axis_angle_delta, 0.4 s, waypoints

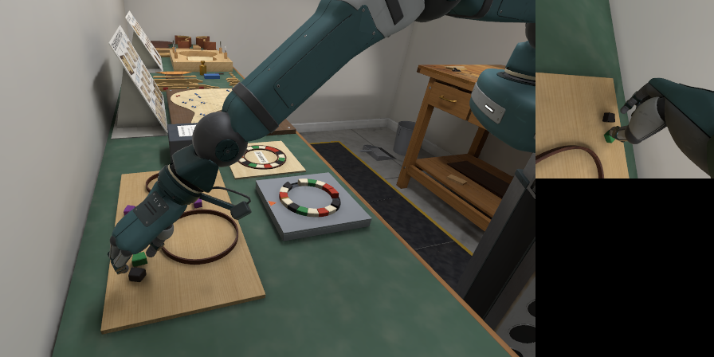R 662 472 51, 38 -16 -91, 38 93 0, 18, tips 15 23 125, 15 70 126, 6 43 74. Base. Camera 376 767 429, 23 -83 -51, -95 -31 6

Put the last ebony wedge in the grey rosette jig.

position: 0.1 0.3 -2.0; rotation: -0.08 -0.78 -0.62 0.1; gripper: 1.8; thumb: 0.0 0.0 0.0; index: 0.0 0.0 0.0; middle: 0.0 0.0 0.0
base: 0.0 0.0 0.0
